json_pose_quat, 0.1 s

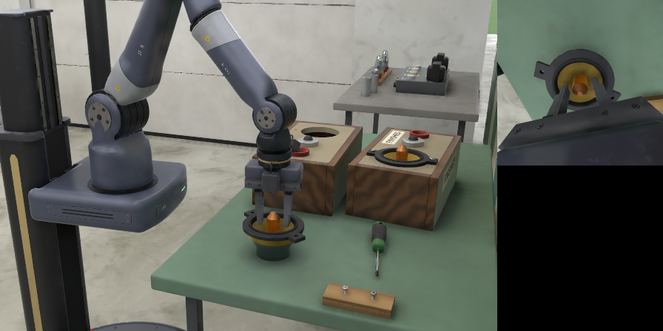R 446 -92 79, 0 0 -100, 100 3 0, 44. Base. Camera 673 -1136 575, -24 91 -33, 97 26 0
{"arm": {"position": [0.446, -0.092, 0.079], "rotation": [0.001, 0.695, 0.719, 0.000], "gripper": 0.044}, "base": [0.000, 0.000, 0.000]}

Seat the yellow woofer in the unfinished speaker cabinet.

{"arm": {"gripper": 0.004}}
